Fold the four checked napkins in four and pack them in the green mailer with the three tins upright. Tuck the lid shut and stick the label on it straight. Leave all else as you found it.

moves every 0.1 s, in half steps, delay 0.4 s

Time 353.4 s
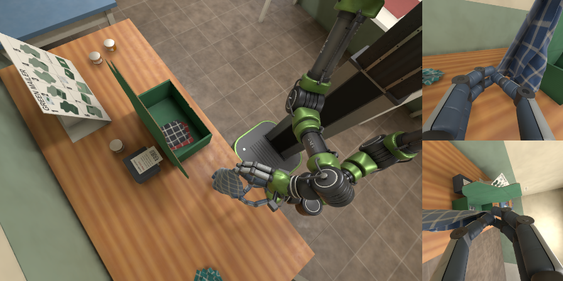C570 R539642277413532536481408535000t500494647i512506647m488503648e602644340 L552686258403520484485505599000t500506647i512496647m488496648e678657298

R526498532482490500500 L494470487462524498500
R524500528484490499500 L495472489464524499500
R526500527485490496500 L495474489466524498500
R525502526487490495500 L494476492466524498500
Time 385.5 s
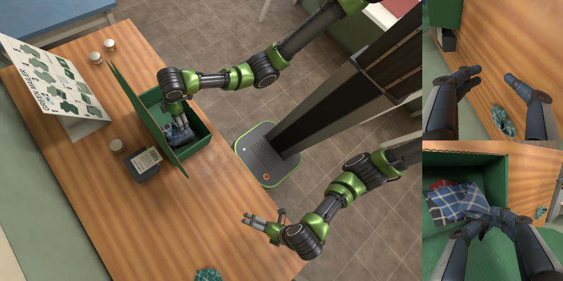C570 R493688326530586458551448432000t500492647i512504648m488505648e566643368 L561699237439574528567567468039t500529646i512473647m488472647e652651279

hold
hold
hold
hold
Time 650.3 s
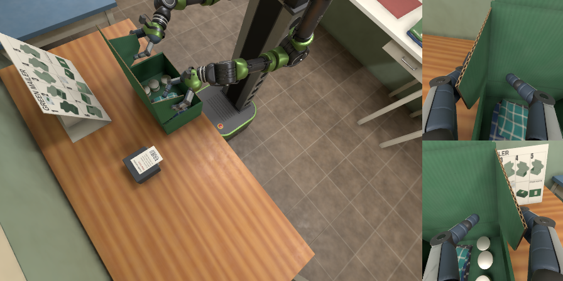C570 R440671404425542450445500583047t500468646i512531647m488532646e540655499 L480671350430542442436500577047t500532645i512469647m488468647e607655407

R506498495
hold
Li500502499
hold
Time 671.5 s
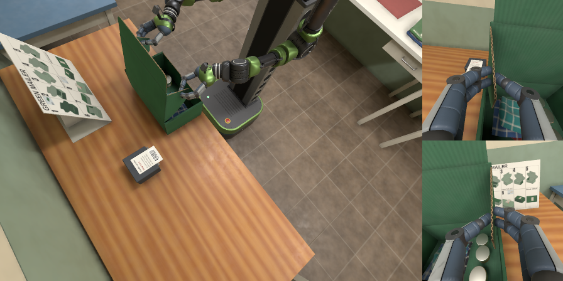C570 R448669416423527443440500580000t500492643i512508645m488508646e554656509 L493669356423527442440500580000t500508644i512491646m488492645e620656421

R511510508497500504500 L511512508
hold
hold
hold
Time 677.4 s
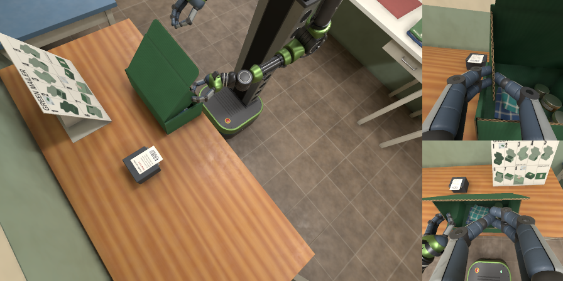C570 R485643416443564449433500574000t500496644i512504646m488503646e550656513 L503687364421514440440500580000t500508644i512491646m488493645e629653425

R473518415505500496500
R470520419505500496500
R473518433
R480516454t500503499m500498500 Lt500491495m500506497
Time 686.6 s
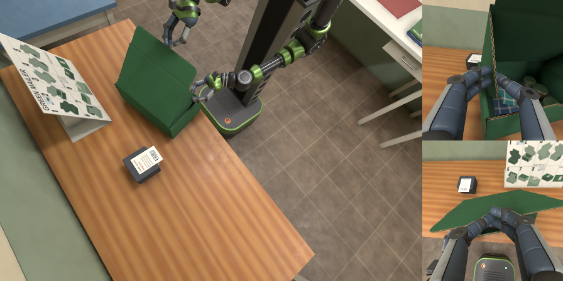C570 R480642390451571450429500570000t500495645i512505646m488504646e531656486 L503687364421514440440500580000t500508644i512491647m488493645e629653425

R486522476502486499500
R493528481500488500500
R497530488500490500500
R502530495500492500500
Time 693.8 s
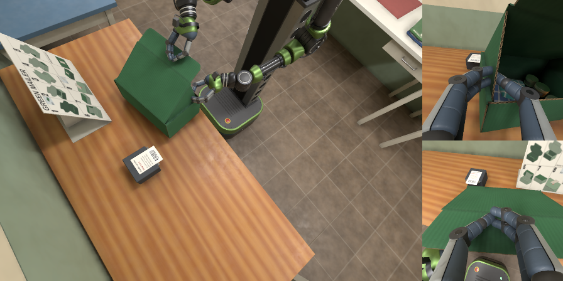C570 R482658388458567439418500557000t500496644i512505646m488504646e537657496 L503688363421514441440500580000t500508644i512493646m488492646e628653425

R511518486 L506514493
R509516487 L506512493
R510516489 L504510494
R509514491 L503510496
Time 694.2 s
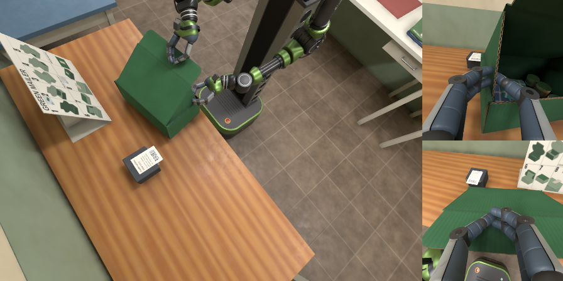C570 R483660386458567439418500557000t500496644i512505646m488504646e537657496 L504690362421514441440500580000t500508644i512492647m488492645e627654425

R508514494 L503508496t500493497m500507497
Lt500497499i500502499m500503499
L502498499t500501500i500499500m500499500
R503506501 Lt500502500i500498500m500498500
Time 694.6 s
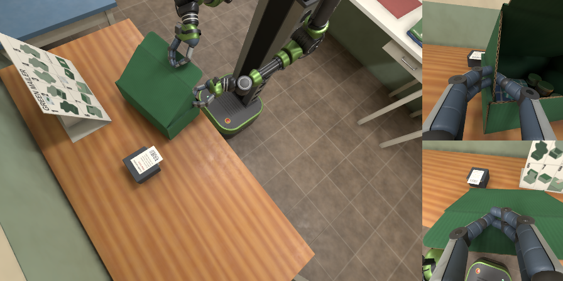C570 R484661384458567439418500557000t500496644i512505646m488504646e536657495 L504693361421514441440500580000t500508644i512492647m488492645e626654425

hold
hold
Lt500503500i500498500m500497500
Li500497500m500496500
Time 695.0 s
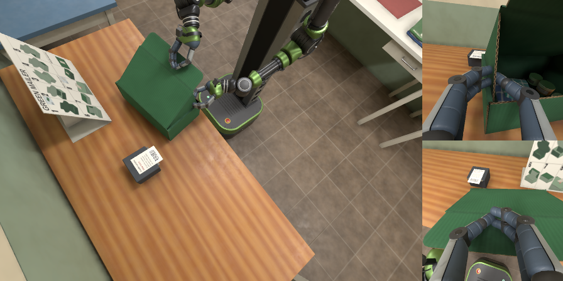C570 R485663383458568439418500557000t500496645i512505646m488503646e536657495 L505694360421514441440500580002t500510645i512491647m488491646e625654425

L502498504m500497500
L510496511t500503500i500496499
L518494520t500503501m500498501
L531492534502498499500
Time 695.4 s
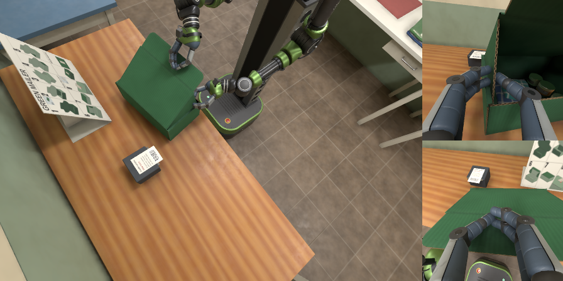C570 R485663383459568439418500557000t500496645i512505646m488503646e536657495 L505694360421514441440500580007t500512645i512489647m488489645e625654425

L541490545i500499500m500498501
L539490546503496496500
L534490539503494496500
L521490525
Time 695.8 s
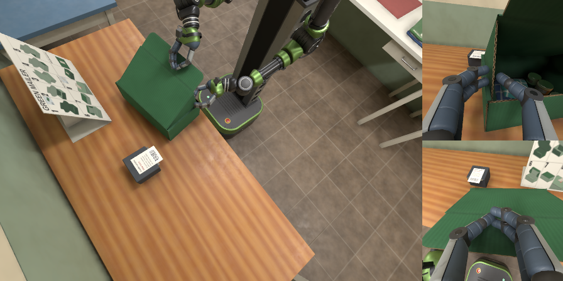C570 R485663383459568439418500557000t500496645i512505646m488503646e536657495 L507693363421514440440500580013t500515645i512485646m488486646e628653427

hold
hold
hold
hold
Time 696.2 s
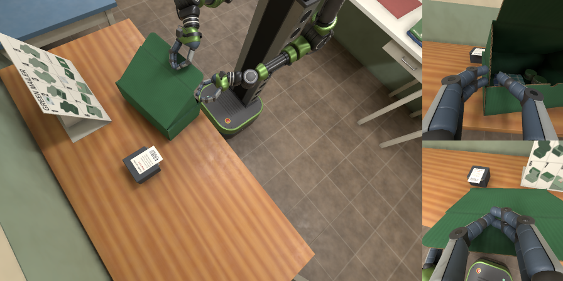C570 R485663383458568439418500557000t500496645i512505646m488503646e536657495 L513692369423517439438500578014t500516646i512485646m488485646e637650429

hold
hold
R501500502 L503500501
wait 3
R501500502 L508492489504498494500t500498500i500501500m500501500
Rm500499499 L515484475510496489500t500495498i500503499m500503499
L525476459515492484500t500499500i500501500m500501500
L528474451517490481500t500496498i500503499m500503499
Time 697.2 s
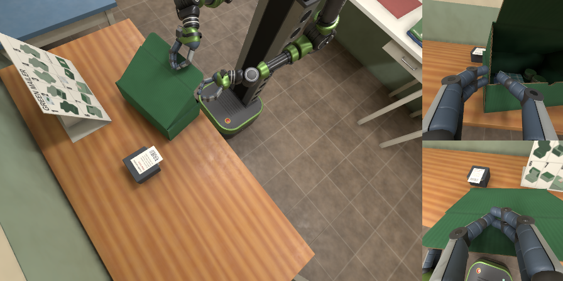C570 R485663383458568439418500557000t500496645i512505646m488503646e536657495 L513691369423517438437500578014t500516646i512485646m488485646e637650429

R502502504 L529472449518488478500t500499501i500502501m500502501
R502504504m500499500 L523470449518488478500t500499500i500500501m500501500
R504506505 L513470452517492481500t500497499i500502499m500503499
R505508506 L500472453516498482500t500496501i500505500m500505500
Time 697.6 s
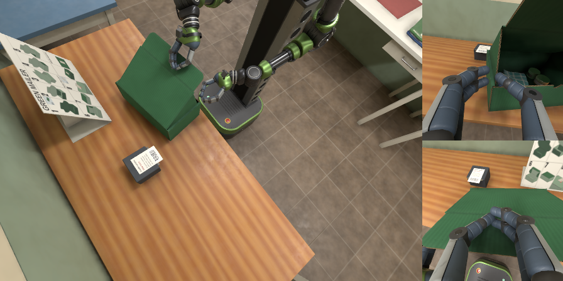C570 R485663383458568439418500557000t500496645i512505646m488503646e536657495 L516689364427527438435499576009t500513645i512486646m488487646e636649433

R508514507t500502499 L485472450515500484500t500497501
R509516509 L471470443515502484500t500498501
R510522513 L458470440513502485500t500496500i500505500m500504500
R510524513502502499500 L451472439513502485500t500498499i500501499m500501499
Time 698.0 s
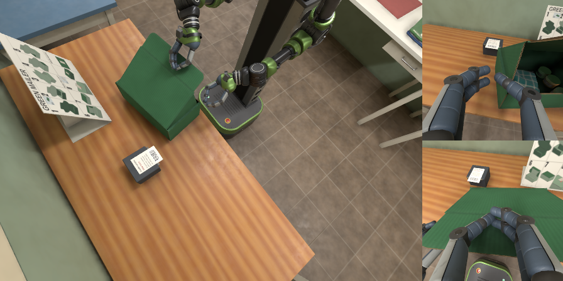C570 R485664383458568439418500557000t500496645i512505646m488504646e537657496 L519684356433541438432500573003t500510644i512489646m488490646e632650435

R511526515 L446478442513502485500t500494497i500504498m500504498
R513528514 L443482445513502485500t500491496i500506497m500507497
R513530514 L438490454511504486500t500490496i500507497m500508497
R513532514 L434494463511506486500t500495498i500505499m500505499
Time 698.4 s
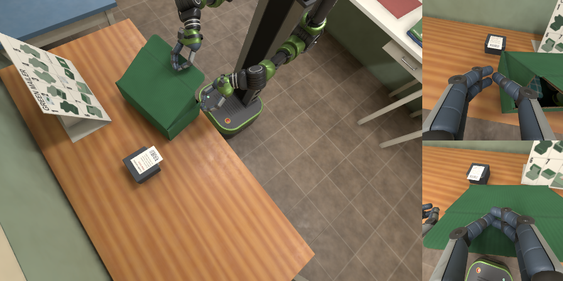C570 R487667385458568440418500557000t500496644i512505646m488503646e539657498 L513680346437552442433500574000t500506645i512494646m488494646e621655427

R511532515502502499500 L427498472512506488500t500500501i500500501m500501500
R511532515 L420498480512508488500
R510532513 L413500488512508488500i500501500
R510532511 L408502493511506486500t500498499i500502499
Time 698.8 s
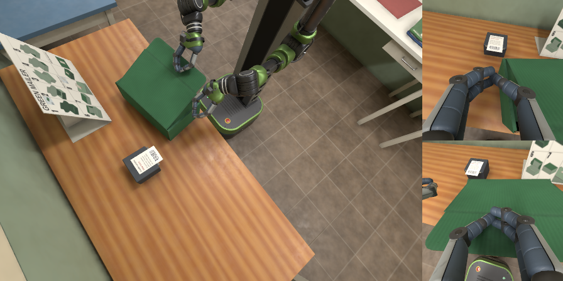C570 R489672387458568440418500557000t500496644i512505646m488504646e541657502 L503678338440561447434500575000t500503644i512495645m488496646e608657414

R510534511502502499500 L406504498509506487500
R510534511 L407504504510506489500
R509534509 L413504508508506489500
R508534507 L419504512509506491500
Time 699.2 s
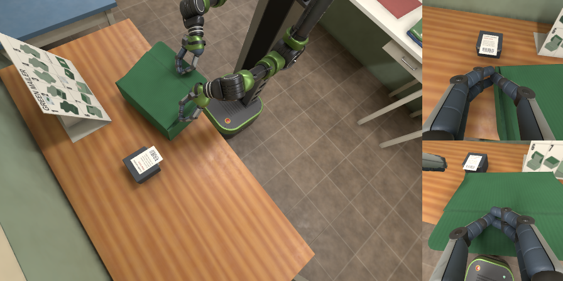C570 R490678389458569441419500558000t500496644i512505646m488504646e542657505 L488679335443568454437500578000t500504645i512495646m488495646e595656403

R508534507m500498499 L425508515507504492500
R507530506501502497500 L429512518506504493500
R505528506 L430518524506502493500
R504524505 L429520527506502493500
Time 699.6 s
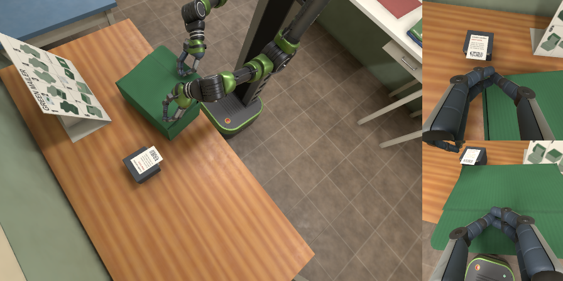C570 R491684390458570442419500559000t500496644i512505646m488504646e544657507 L473680335447574460440500580000t500504645i512495646m488495646e583653395

R504522505 L430524531506502493500
R504520503 L433526532504502494500
R504516503 L438526532504502494500
R503512501 L444524531505502496500
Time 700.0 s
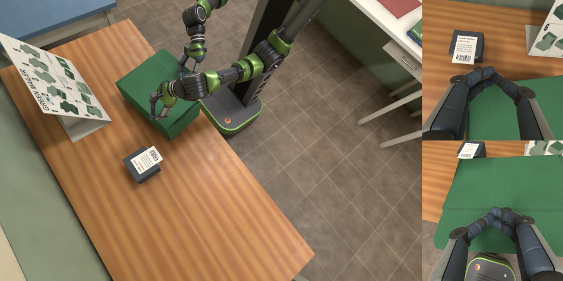C570 R492689391458570443420500560000t500496644i512505646m488504646e544657508 L461683339449578463441500581000t500504645i512495646m488495646e573649391

R501508502 L455520526503502496500
R501506502 L464516522503502496500
L479510512
L490504507
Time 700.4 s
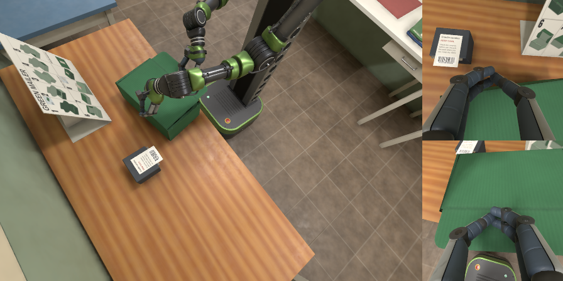C570 R492692391458570443420500560000t500496644i512505646m488504646e544657509 L450688344452581465442500581000t500504645i512495646m488495646e564644389

hold
hold
hold
R506498504 L503504501
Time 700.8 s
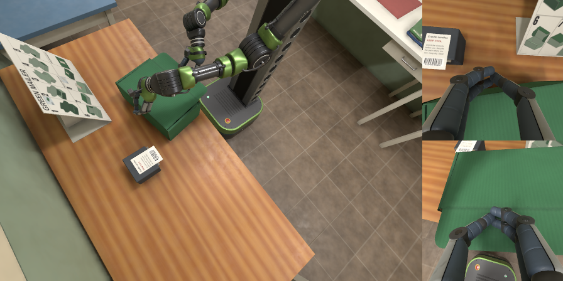C570 R492693391458570443420500560000t500496644i512505646m488503646e545657509 L445690346453582467442500582000t500504645i512495646m488495646e559642389

R512498507 L504510503
R517498512 L504518505
R519498513 L504522505
R519498517 L507522506
R520498519 L507520506
R518500520 L508516507
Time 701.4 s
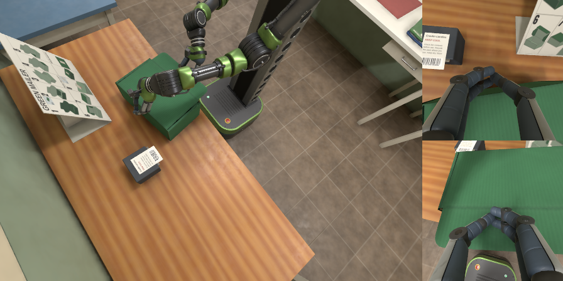C570 R493693392458570443420500560000t500496644i512505646m488504646e545656510 L445692347453582467442500582000t500504645i512495646m488495646e560642389

R518502520 L510512511
R517500516 L510508513
R513500514 L511504510
R509506509498500501500 L508500507
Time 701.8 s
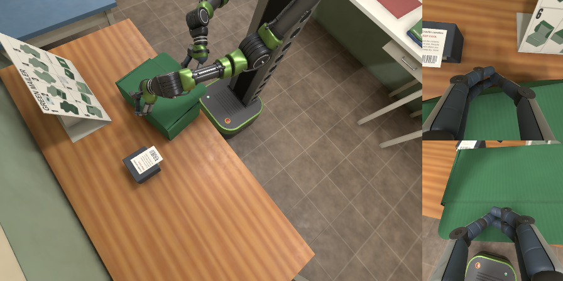C570 R496692394458570443420500560000t500496644i512505646m488504646e547656513 L446695347453582467442500582000t500504645i512495646m488495646e560642389

R505512506497500504500 L506500504
R504518505494500505500
R504520503492500506500
R504522503490500507500
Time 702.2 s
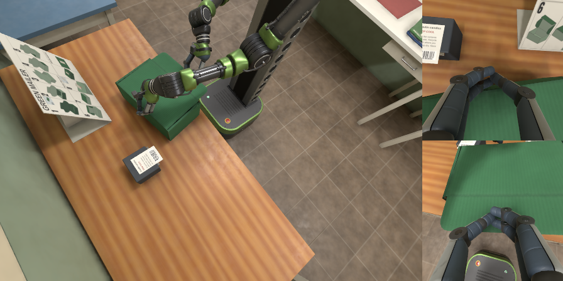C570 R498693397458570443420500560000t500496644i512505646m488504646e548655516 L448697349453582467442500582000t500504645i512495646m488495646e562644390

R503522501488500508500
R500524500489500510500
R499524498488500508500
R499526498488500508500
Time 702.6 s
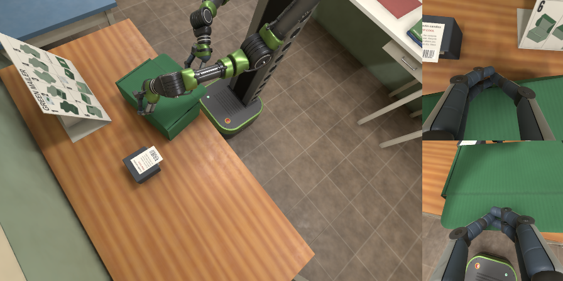C570 R499695397456567440420500560000t500496644i512505646m488503646e549655518 L448697349453582467442500582000t500504645i512495646m488495646e562644391

R498526496488500508500m500499500
R497526495489500510500
R497524493487500510500
R497522493485500511500
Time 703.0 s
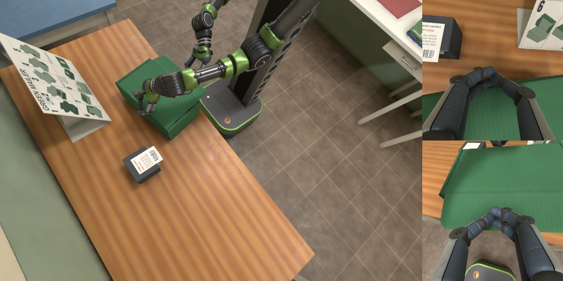C570 R499698397453561436420500560000t500496644i512505646m488503646e550654520 L448697349453582467442500582000t500504645i512495646m488495646e562644391

R495522494485500511500
R494520492485500511500
R494518492486500509500
R493516490486500509500t500501499
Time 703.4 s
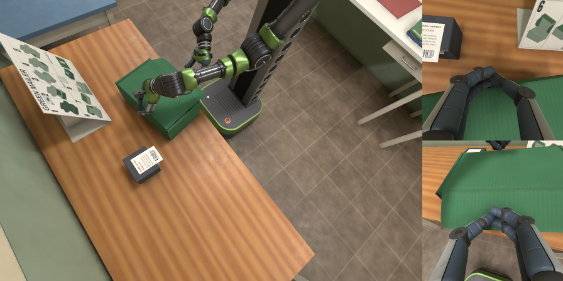C570 R498702396450553432420500560000t500496644i512505646m488503645e550654520 L448697349453582467442500582000t500504645i512495646m488495646e562644390

R493514490486500509500
R494512492
R495508494495500504500m500500501
hold
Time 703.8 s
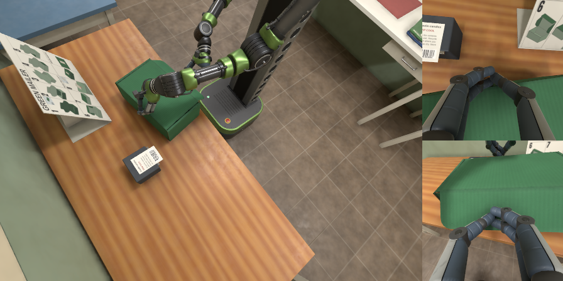C570 R497704395447544428420500560000t500495644i512505646m488503645e550654520 L448697349453582467442500582000t500504645i512495646m488495646e562644390

R498502496m500501501
hold
hold
hold
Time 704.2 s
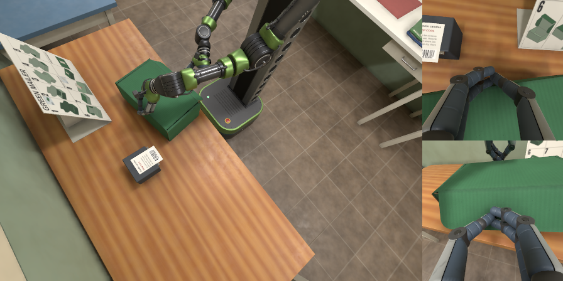C570 R496705395445539426420500560000t500495644i512504646m488502645e549655519 L448697349453582467442500582000t500504645i512495646m488495646e562644390

R497502493
R493504490498500501500
R491504486494500505500m500502501
R489502485489500510500
R489498485485500511500t500501499
R490494487484500512500 Lm500503499
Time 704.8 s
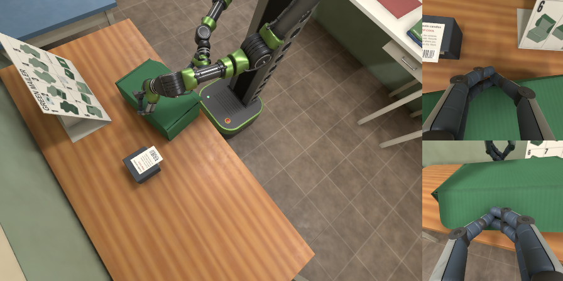C570 R496705394445539426420500560000t500495644i512504646m488502645e549655518 L448697349453582467442500582000t500504645i512495646m488495646e562644390

R490490487485500511500
R490486487485500511500t500501500m500503502
R490480487489502510500
R490476489490502507500
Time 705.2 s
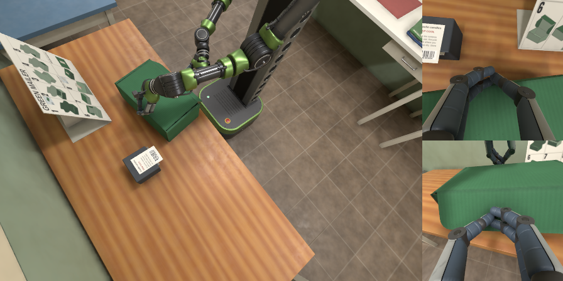C570 R494706393444531424420500559000t500494644i512504646m488501644e548655517 L447697349453582467442500582000t500504645i512495646m488494647e562644390

R490472489492500506500m500504502
R491470491494500505500
R491468491
R491466491
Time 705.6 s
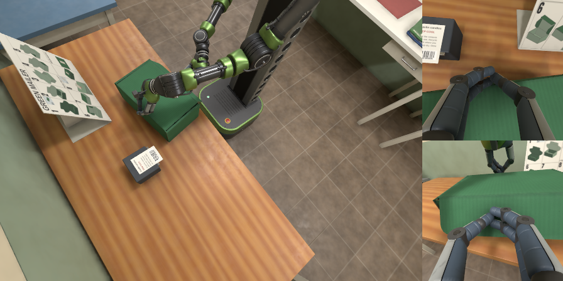C570 R493703392442524422420500560000t500494644i512504646m488501644e548655516 L447697349453582467442500582000t500504645i512495646m488494647e562644390

R491466491
R491466491m500503502
R494468492
R494468492
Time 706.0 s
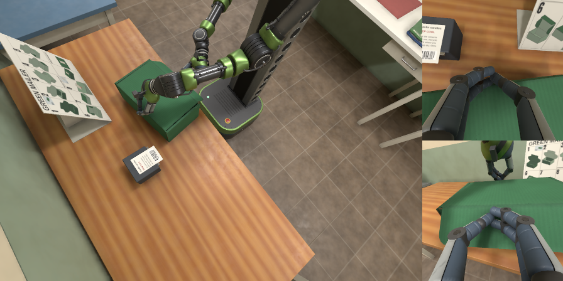C570 R492698391442521422420500560000t500494644i512504646m488502644e548655516 L447697349453582467442500582000t500504645i512495646m488494647e562644390

R497470493500500500500
R495470494
R495474494m500500501
R495478494498500501500
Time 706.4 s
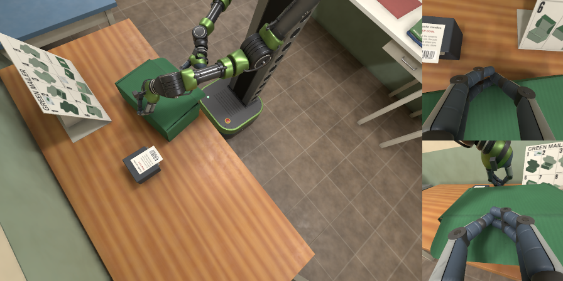C570 R491693389442521422420500560000t500494644i512504646m488504645e548655516 L448697349453582467442500582000t500504645i512495646m488495647e562644390

hold
Rt500501500m500499500
Rt500502500
hold
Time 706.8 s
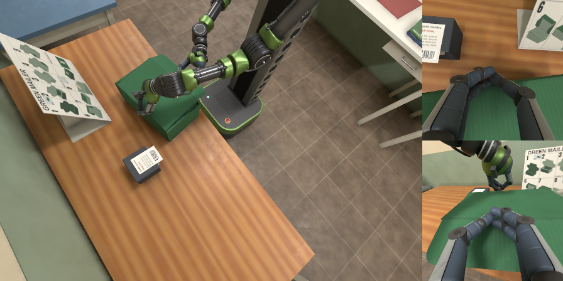C570 R490689388441521422420500560000t500494644i512504646m488504646e548655516 L448697349453582467442500582000t500504645i512495646m488495647e562644390

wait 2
R510500506501498497500t500501499
R517504512504496494500t500498500i500502500m500503500
R526506517504492489500t500492500i500507500m500508500
R530508521506492488500t500494501i500505500m500507500
R531508523507490486500t500491501i500508501m500510501
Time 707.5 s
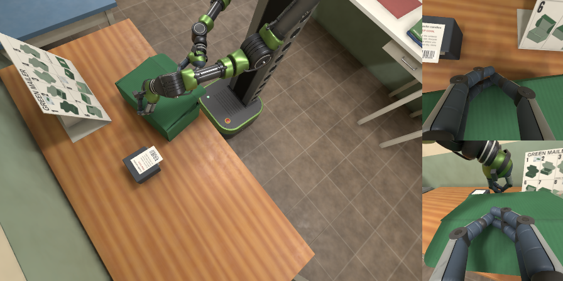C570 R489688387441520421420500560000t500495645i512504646m488504646e548655516 L448697349453582467442500582000t500504645i512495646m488495647e562644390

R532510525507490488500t500495501m500506501
R528512522507490488500t500494500i500506500m500508500
R528514522509492487500i500504500m500506500
R525516521508492485500t500497500i500504500m500506500
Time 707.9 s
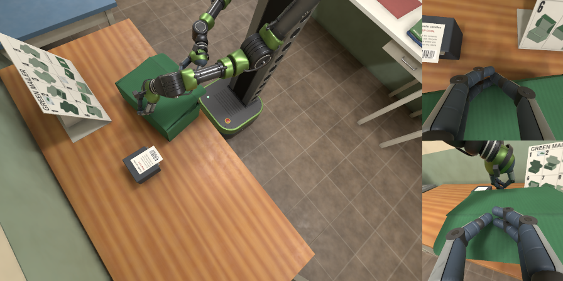C570 R493690390446525420418503557004t500489645i512509646m488510646e550655519 L448697349453582467442500582000t500504645i512495646m488495647e562644391

R527516520508492485500t500496500i500505500m500506500
R525518521508490485500t500497500m500505500
R525518521509490487500t500496500i500504500m500505500
R523518520509492487500m500504500
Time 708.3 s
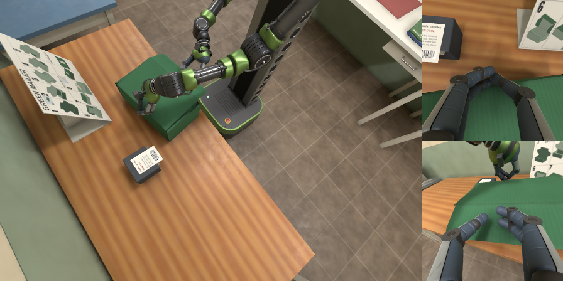C570 R498692394452533419415507552017t500483645i512515647m488518646e552654521 L448697349453582467442500582000t500504645i512495646m488495647e562644390

R521516517507492488500t500497500i500503500m500504500
R518514514506494490500
R514510511506494493500
hold
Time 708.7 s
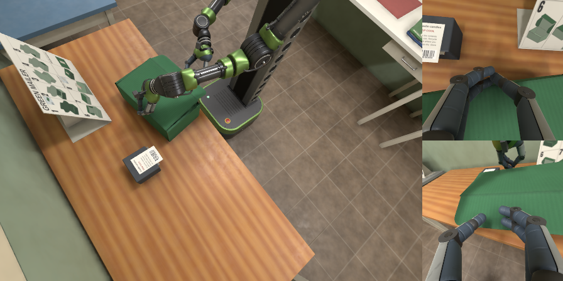C570 R502695397460541418413512548026t500479645i512520647m488523646e554653523 L448697349453582467442500582000t500504645i512495646m488495647e562644390

R504502505501498497500m500499500
Rm500498500
Rm500497500
hold
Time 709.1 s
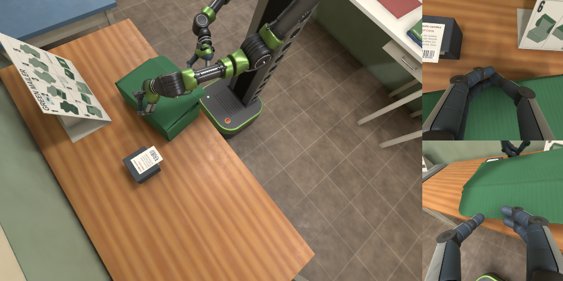C570 R505698399465546418412515546030t500477646i512522647m488526646e555653523 L448697349453582467442500582000t500504645i512495646m488495647e562644390

Ri500501500
R502500499
R499504498
R498506496
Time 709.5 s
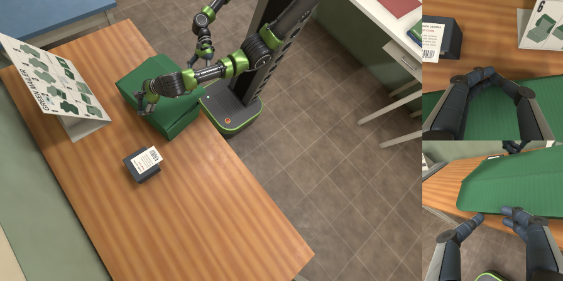C570 R505698400466547418412515545029t500477646i512522647m488523646e555653523 L448697349453582467442500582000t500504645i512495646m488495647e562644390

R496508495
R495506494
R494504492
R493502490499500503500
R491500491494500507500i500502501
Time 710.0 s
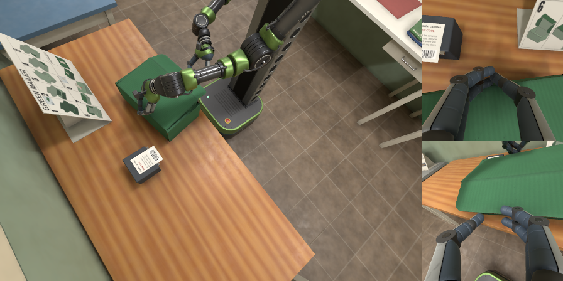C570 R505699399466547418412515545029t500477646i512522646m488523646e554653522 L448697349453582467442500582000t500504645i512495646m488495647e562644390

R491498491489500510500
R490496489484500514500
R490494487482500518500m500500501
R489492485480500518500i500504501
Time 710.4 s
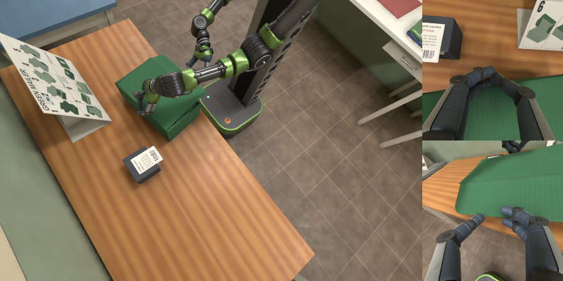C570 R504699398465546418412515545029t500477646i512521646m488523646e554654521 L448697349453582467442500582000t500504645i512495646m488495647e562644390

R488492484480500518500m500501501
R485490483482500518500i500506502m500502501
R484490481482500518500
R484488481482498518500i500507503m500503501
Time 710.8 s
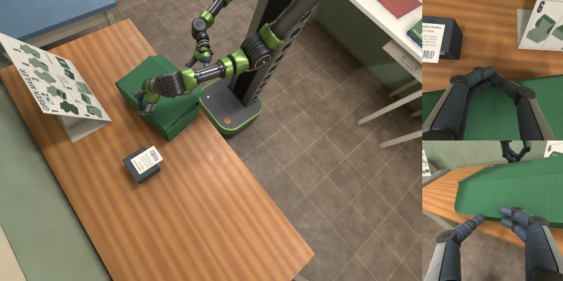C570 R502699396462535414411512544027t500477646i512520646m488521646e553654520 L448697349453582467442500582000t500504645i512495646m488494647e562644390

R483488479484500517500i500508503
R482486480484500514500i500508503
R485488483488500512500i500509503m500503501
Rm500503500
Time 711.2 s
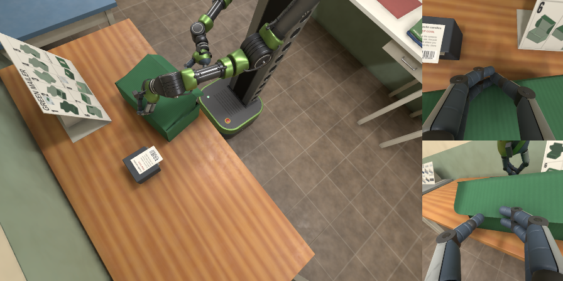C570 R500697394459522411410507543027t500477646i512520646m488521647e552655518 L448697349453582467443500582000t500504645i512495646m488494647e562644390

R495494494495500504500i500510502
R496496495i500510502m500503500
hold
Ri500510503
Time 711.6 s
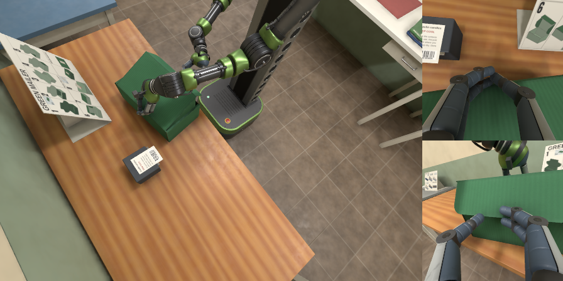C570 R498695392458513410410504543028t500477646i512520646m488522647e550655515 L448697349453582467442500582000t500504645i512495646m488494647e562644390

Ri500510503
R496496497i500511503
R492492493497500504500
R487488486494500505500
